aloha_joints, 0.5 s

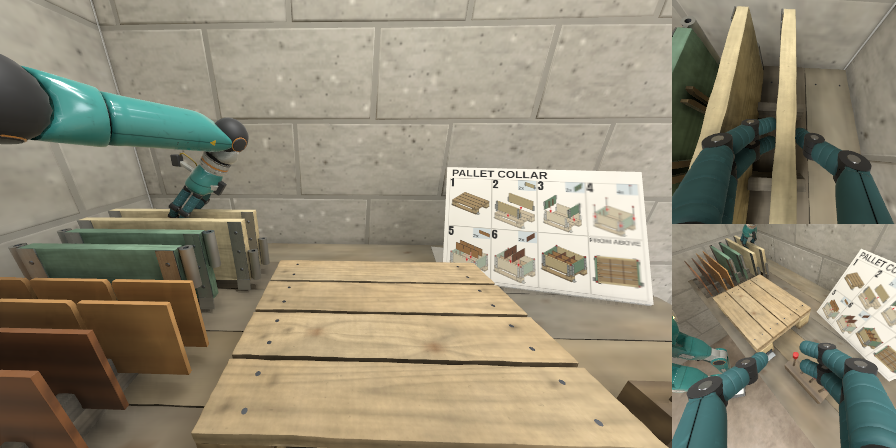R joints 50 67 -13 85 -64 89 -144, 499 -283 1091, 14 76 -64, 98 -18 0, 34, tips 0 -26 146, 12 25 147, -12 25 147. L joints 57 66 -47 57 -133 103 28, 445 640 898, -30 53 -79, 87 49 0, 16, tips 0 18 145, 12 -16 146, -12 -15 147. Torso joints 482. Base. Head 31 21. Camera 187 48 1077, 80 49 -35, 52 -85 0
[0.995, 1.151, -0.813, 1.002, -2.313, 1.798, 0.490, 0.13, 0.000, 0.018, 0.145, 0.012, -0.016, 0.146, -0.012, -0.015, 0.147, 0.878, 1.171, -0.219, 1.475, -1.123, 1.547, -2.512, 0.27, 0.000, -0.026, 0.146, 0.012, 0.025, 0.147, -0.012, 0.025, 0.147, 0.482, 0.000, 0.000, 0.000, 0.549, 0.359]

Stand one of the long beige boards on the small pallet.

[1.031, 1.171, -0.810, 1.008, -2.300, 1.850, 0.470, 0.00, 0.000, -0.014, 0.127, 0.012, 0.011, 0.134, -0.012, 0.011, 0.134, 0.874, 1.173, -0.217, 1.476, -1.121, 1.547, -2.514, 0.27, 0.000, -0.026, 0.146, 0.012, 0.025, 0.147, -0.012, 0.025, 0.147, 0.482, 0.000, 0.000, 0.000, 0.549, 0.359]
